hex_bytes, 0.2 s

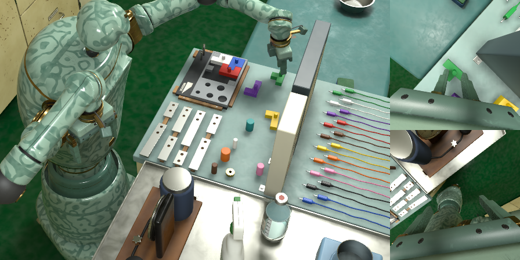R -233 1092 893, 0 100 0, -68 0 -74, 110. L 339 1301 1433, 17 98 3, 17 0 -98, 30. Base. Camera 1359, 2 75 66, 100 -2 0

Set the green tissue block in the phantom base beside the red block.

8008008008008008000008087FE8078047F680CBAB800800800
